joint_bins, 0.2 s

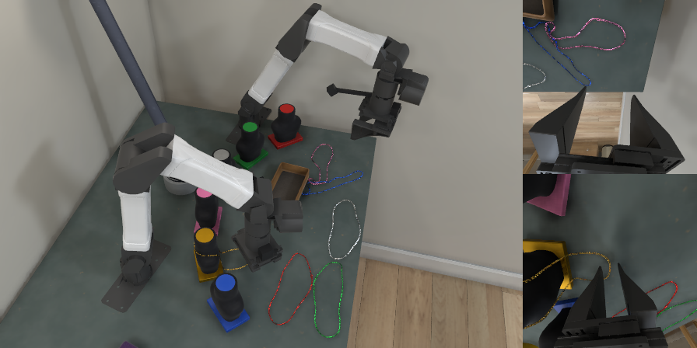R joints 28 8 119 54 89 64, 272 -137 21, -3 1 -100, 58 81 -1, 26. L joints 1 27 72 83 91 1, 398 297 118, -4 2 -100, -1 100 3, 75. Camera 595 -743 1011, -29 62 -73, 90 43 0

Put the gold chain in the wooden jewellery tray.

125 129 132 123 122 125 90 128 128 128 128 128 128 255
